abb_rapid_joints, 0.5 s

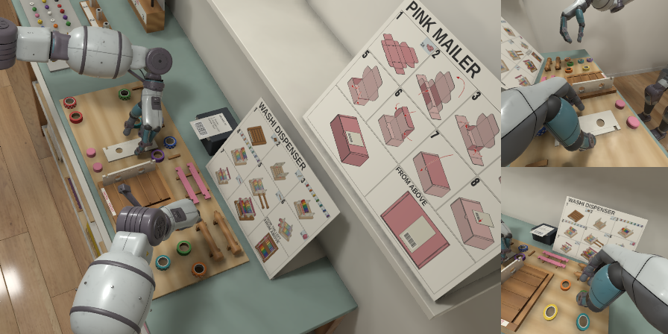R joints 77 55 -62 111 50 -59 61, 735 -171 154, 0 31 -95, 100 2 1, 26, tips 21 35 153, 30 81 154, 6 81 154. L joints 90 29 -76 46 117 -91 -65, 768 203 46, -48 -2 -88, -6 100 1, 40, tips 21 -17 153, 21 -99 155, 8 -54 93. Torso joints 475. Base. Camera 403 -839 1388, 39 48 -79, 88 -45 16
T_ROB_R: MoveAbsJ [77.1,54.7,-61.9,111.5,49.7,-58.5,60.7], vmax, fine, tool0;
T_ROB_R: g_MoveTo 26.1;
T_ROB_R: Set_thumb [21.3,34.8,153.0];
T_ROB_R: Set_index [30.0,81.1,154.5];
T_ROB_R: Set_middle [5.6,81.4,154.2];
T_ROB_L: MoveAbsJ [90.0,29.0,-75.5,46.4,116.7,-90.5,-64.9], vmax, fine, tool0;
T_ROB_L: g_MoveTo 39.6;
T_ROB_L: Set_thumb [21.3,-16.6,153.5];
T_ROB_L: Set_index [21.3,-99.2,154.6];
T_ROB_L: Set_middle [8.1,-54.0,92.7];
Set_torso [475.3];
Set_base [0.0,0.0,0.0];

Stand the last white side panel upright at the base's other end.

T_ROB_R: MoveAbsJ [77.1,54.7,-61.9,111.4,49.9,-58.4,60.6], vmax, fine, tool0;
T_ROB_R: Set_thumb [21.3,34.9,153.0];
T_ROB_R: Set_index [30.5,80.9,153.8];
T_ROB_L: MoveAbsJ [89.7,26.1,-75.7,40.8,116.1,-93.0,-69.1], vmax, fine, tool0;
T_ROB_L: g_MoveTo 39.5;
T_ROB_L: Set_thumb [21.3,-16.4,153.4];
T_ROB_L: Set_index [20.9,-99.4,154.5];
T_ROB_L: Set_middle [8.1,-54.3,92.4];
Set_base [0.1,0.1,0.0];
